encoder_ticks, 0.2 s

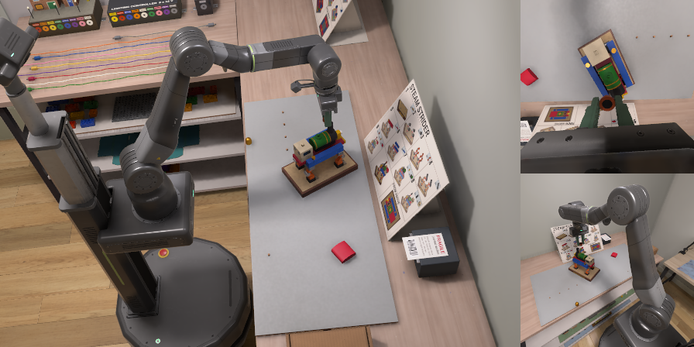R joints -16 40 61 0 79 12, 639 95 258, 0 -1 -100, -6 100 -1, 26. Torso joints 477. Base. Camera 524 -1143 1548, -6 63 -77, 99 -5 -12
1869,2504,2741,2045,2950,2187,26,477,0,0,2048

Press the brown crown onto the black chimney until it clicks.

1851,2526,2711,2047,2955,2204,0,477,0,0,2048
